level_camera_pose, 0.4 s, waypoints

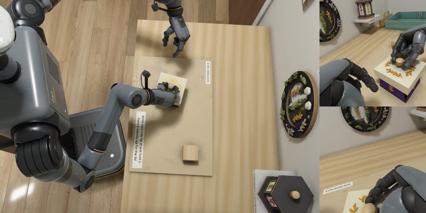R 59 1075 412, 27 69 68, 86 15 -49, 13, tips 17 24 123, 25 62 125, 6 46 63, -14 43 57. L 60 1044 575, -32 89 -33, -72 0 69, 28, tips 17 -16 124, 26 -77 125, 6 -44 75, -13 -40 67. Base. Camera 1181, 1 96 29, 100 -1 0
R515769353527569568586515451013t500500500i500500500m500500500r500500500 L515761394468589467428500569028t500500500i500500500m500500500r500500500 B500500500

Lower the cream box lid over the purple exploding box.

R514764352527569568586515451031t500487500i501516500m500500506r500499505
